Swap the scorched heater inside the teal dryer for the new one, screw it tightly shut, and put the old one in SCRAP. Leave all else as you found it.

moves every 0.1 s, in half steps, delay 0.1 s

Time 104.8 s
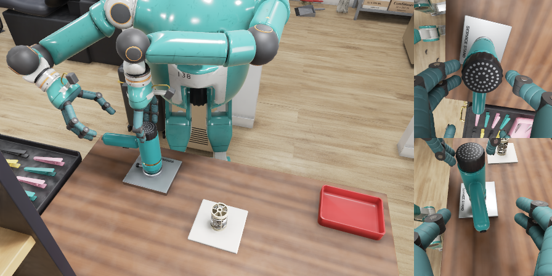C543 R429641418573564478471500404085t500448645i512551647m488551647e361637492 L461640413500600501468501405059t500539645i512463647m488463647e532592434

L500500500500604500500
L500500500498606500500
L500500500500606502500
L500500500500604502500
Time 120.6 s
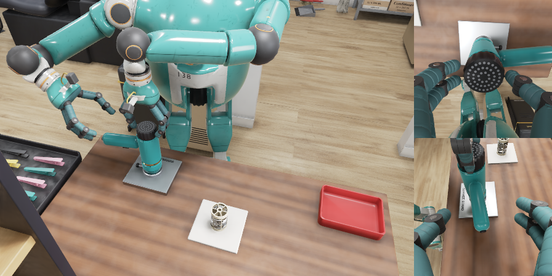C543 R429641418573564478471500404085t500448645i512551647m488551647e361637492 L461640413500600500412500547058t500538645i512463647m488463647e532592434

L500502500500608502500
L500500500500606502500
L500500500500606500500
L500500500500606500500
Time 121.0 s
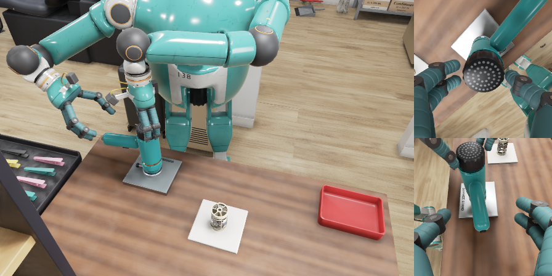C543 R429641418573564478471500404085t500448645i512551647m488551647e361637492 L461640413500600501464499593058t500538645i512463647m488463647e532593434

L500500500500606502500
L500500500500608502500
L500498500500598502500
L500498500500562500500
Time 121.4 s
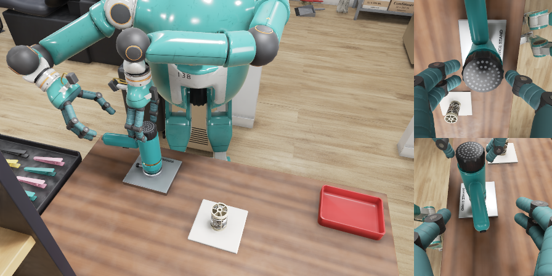C543 R429641418573564478471500404085t500448645i512551647m488551647e361637492 L461640413500600501549500587058t500538645i512463647m488463647e532592434

hold
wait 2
Lt500495500i500505500m500505500
L500500500500498500500
L500500500500496500500t500495500i500505500m500505500
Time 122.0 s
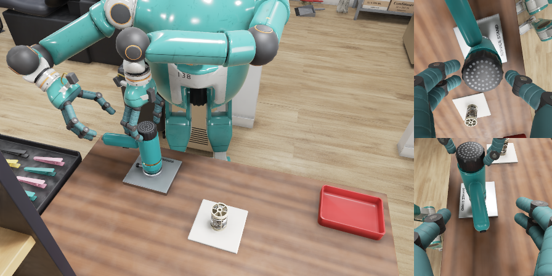C543 R429641418573564478471500404085t500448645i512551647m488551647e361637492 L461640413500600500558500582057t500538645i512463647m488463647e532592434

L500500500500492500500t500495500i500505500m500505500
L500500500500486500500t500501500i500505500m500505500
L500500500500474500500t500501500i500501500m500506500
L500500500500444500500t500495499i500504499m500503499
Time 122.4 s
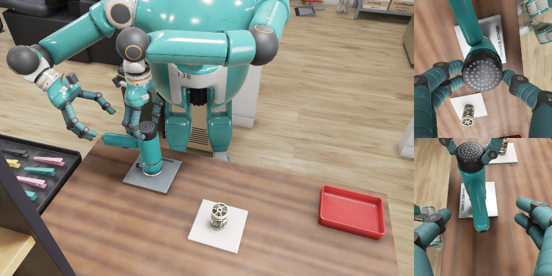C543 R429641418573564478471500404085t500448645i512551647m488551647e361637492 L461640413500600500550500587049t500534645i512468647m488469647e532592434

L500500500500412500500t500484497i500510498m500509498
L500500500500400498500t500476493i500517495m500515495
L500500500500396498500t500474492i500518495m500517495
L500500498500394500500t500474492i500519495m500518495e500506500
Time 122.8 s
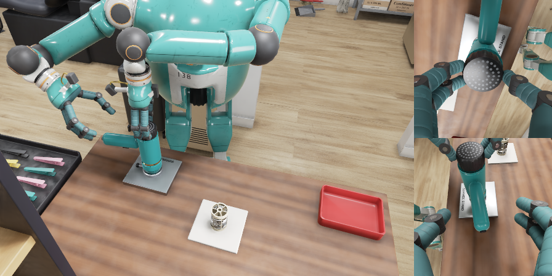C543 R429641418573564478471500404085t500448645i512551647m488551647e361637492 L461640413500600501488499599045t500532645i512470646m488471646e532592434

L500500498500394500500
L500500498500396498500
L500500498500396498500
L500500496500396498500
